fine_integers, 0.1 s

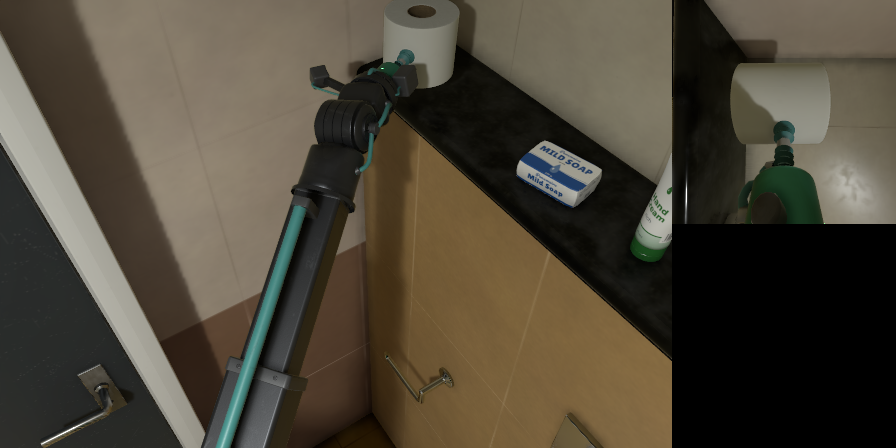R 722 -706 1491, 61 -79 -4, 21 11 97, 0. Camera 25 -311 1996, 64 -24 -73, -41 -91 -6
72160,-70647,149060,14656,6966,3243,0

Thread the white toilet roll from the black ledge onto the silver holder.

72325,-65816,149866,15636,7452,3083,0
